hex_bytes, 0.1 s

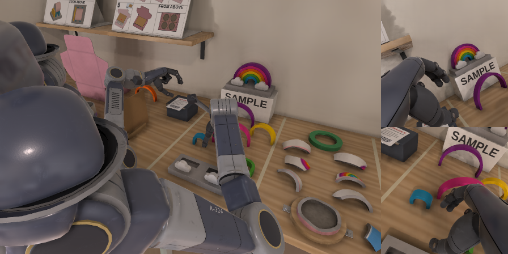R 63 477 655, -30 94 16, 48 0 88, 58, tips 15 10 124, 23 83 126, 7 83 125, -10 40 66, -22 39 60. L -65 365 850, 66 73 19, -53 63 -56, 48, tips 15 -15 124, 24 -78 125, 6 -79 125, -10 -40 66, -21 -39 59. Base. Camera 576, 0 55 84, 100 1 0

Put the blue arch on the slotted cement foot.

88C8D38348117B97C064A8008008008008008008008008008008008008008008007FB8007FF8008008007EE800800800800800800800800800800800800800800800800800800
